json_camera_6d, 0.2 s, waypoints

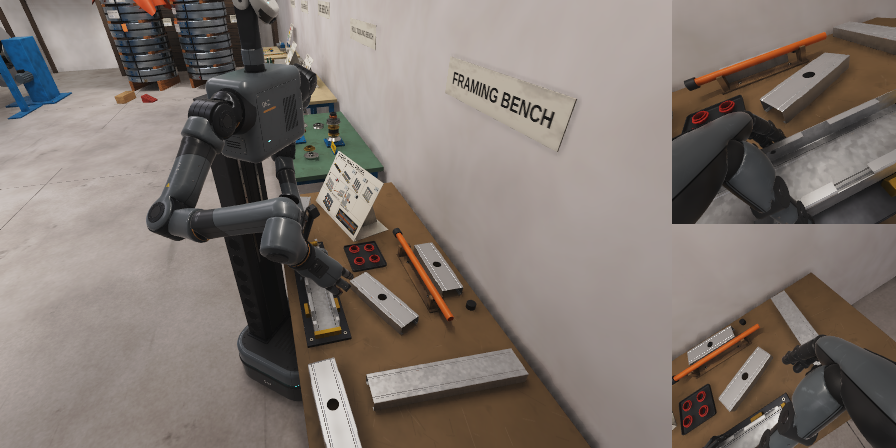R -16 102 858, 1 7 100, 76 65 -5, 96, tips 17 -13 122, 29 106 123, 6 107 125, -18 107 121. L -78 203 1331, 3 97 24, -98 7 -18, 86, tips 17 5 124, 28 -97 125, 6 -97 125, -17 -98 122. Base. Camera 984, -3 -82 -57
{"right": {"position": [-0.016, 0.102, 0.858], "rotation": [0.652, -0.757, 0.047, 0.759, 0.650, -0.048], "gripper": 0.096, "thumb": [0.017, -0.013, 0.122], "index": [0.029, 0.106, 0.123], "middle": [0.006, 0.107, 0.125], "ring": [-0.018, 0.107, 0.121]}, "left": {"position": [-0.078, 0.203, 1.331], "rotation": [0.187, 0.227, -0.956, -0.982, 0.073, -0.175], "gripper": 0.086, "thumb": [0.017, 0.005, 0.124], "index": [0.028, -0.097, 0.125], "middle": [0.006, -0.097, 0.125], "ring": [-0.017, -0.098, 0.122]}, "base": [0.000, 0.000, 0.000]}

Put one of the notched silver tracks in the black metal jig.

{"right": {"position": [-0.016, 0.102, 0.858], "rotation": [0.651, -0.757, 0.048, 0.759, 0.649, -0.048], "gripper": 0.096, "thumb": [0.017, -0.013, 0.122], "index": [0.029, 0.106, 0.124], "middle": [0.006, 0.107, 0.125], "ring": [-0.018, 0.107, 0.121]}, "left": {"position": [-0.077, 0.207, 1.335], "rotation": [0.186, 0.227, -0.956, -0.982, 0.073, -0.174], "gripper": 0.071, "thumb": [0.020, -0.038, 0.124], "index": [0.028, -0.073, 0.126], "middle": [0.005, -0.082, 0.124], "ring": [-0.019, -0.091, 0.123]}, "base": [0.000, 0.000, 0.000]}
